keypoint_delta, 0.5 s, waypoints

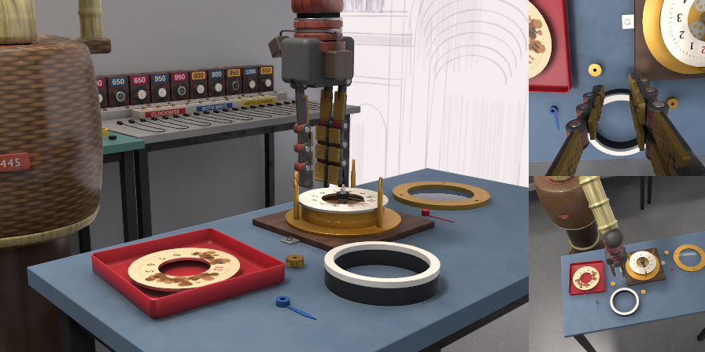R 71 203 884, 0 100 1, 77 -1 64, 30. Camera 334, 0 23 97, 100 1 0

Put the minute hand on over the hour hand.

R448577352500500498499500498
